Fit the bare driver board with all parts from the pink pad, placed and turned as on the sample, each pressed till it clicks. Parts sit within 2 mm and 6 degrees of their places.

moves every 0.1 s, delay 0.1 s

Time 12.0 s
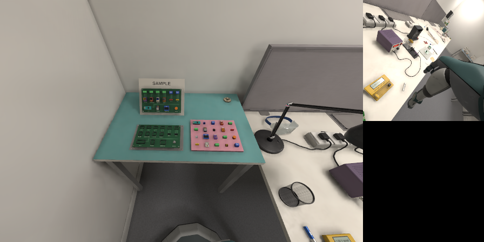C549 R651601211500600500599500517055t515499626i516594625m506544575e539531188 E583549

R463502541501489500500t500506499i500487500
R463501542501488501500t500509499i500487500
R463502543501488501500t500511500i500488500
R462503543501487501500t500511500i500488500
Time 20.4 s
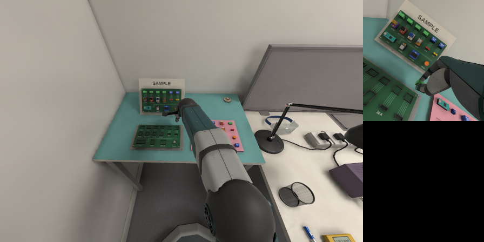C549 R494634366483599503503497600001t515535624i516558625m506544565e521562251 E583549

R500499500500500500500 B497500500
B487500500
B472500500
B458500502
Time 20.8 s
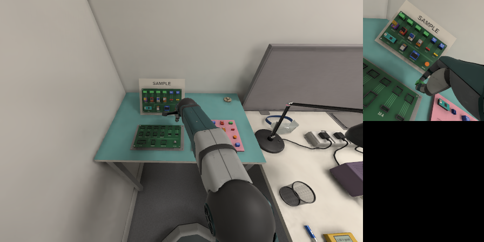C549 R494634366483599503503497600001t515535624i516558625m506544565e522562251 E583549

B448500504
B442499504
B438499503
B439500501
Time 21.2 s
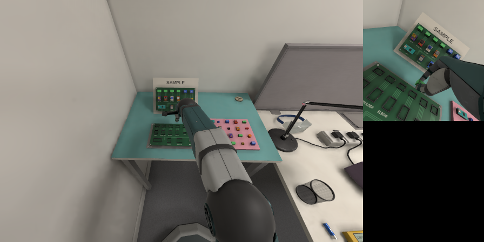C549 R494634366483599503503497600001t515535624i516558625m506544565e524562251 E583549

B445500499
B454500500
B466500501
B480500500
